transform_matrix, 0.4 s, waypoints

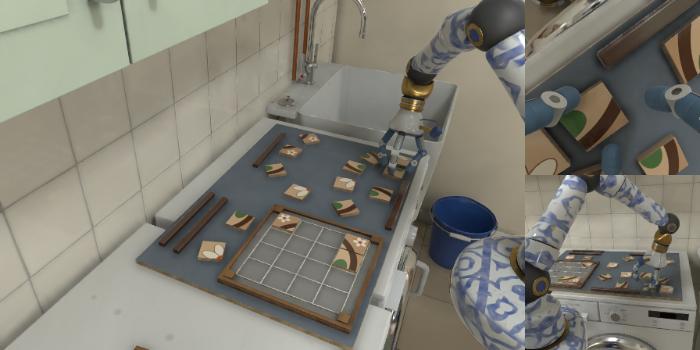R 414 -263 47, 2 31 -95, 89 43 16, 58, tips 0 -37 146, 32 18 147, -32 18 146. Base. Camera 307 768 651, 36 -75 -55, -90 -44 2
matrix: -0.458 0.889 0.017 0.414 0.847 0.431 0.311 -0.263 0.269 0.157 -0.950 0.047; gripper: 0.058; thumb: 0.000 -0.037 0.146; index: 0.032 0.018 0.147; middle: -0.032 0.018 0.146
base: 0.000 0.000 0.000

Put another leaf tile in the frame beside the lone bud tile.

matrix: -0.469 0.883 0.012 0.417 0.844 0.444 0.300 -0.261 0.260 0.151 -0.954 0.038; gripper: 0.051; thumb: 0.000 -0.033 0.146; index: 0.027 0.015 0.147; middle: -0.028 0.016 0.146
